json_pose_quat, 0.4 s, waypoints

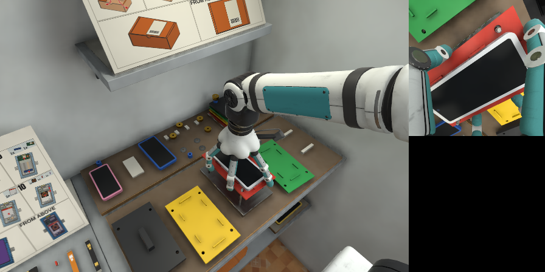R 475 -13 105, 0 -1 -100, 0 100 -1, 119, tips 0 -68 147, 97 -32 141, 40 54 147, -40 55 147, -99 -32 140. Base. Camera 186 309 648, 57 -42 -70, -60 -80 -1
{"arm": {"position": [0.475, -0.013, 0.105], "rotation": [0.000, -0.002, -1.000, 0.006], "gripper": 0.119, "thumb": [0.000, -0.068, 0.147], "index": [0.097, -0.032, 0.141], "middle": [0.040, 0.054, 0.147], "ring": [-0.040, 0.055, 0.147], "little": [-0.099, -0.032, 0.140]}, "base": [0.000, 0.000, 0.000]}

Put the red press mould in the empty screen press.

{"arm": {"position": [0.475, -0.014, 0.057], "gripper": 0.104, "thumb": [0.000, -0.051, 0.146], "index": [0.091, -0.030, 0.145], "middle": [0.037, 0.038, 0.147], "ring": [-0.035, 0.041, 0.147], "little": [-0.093, -0.030, 0.143]}}
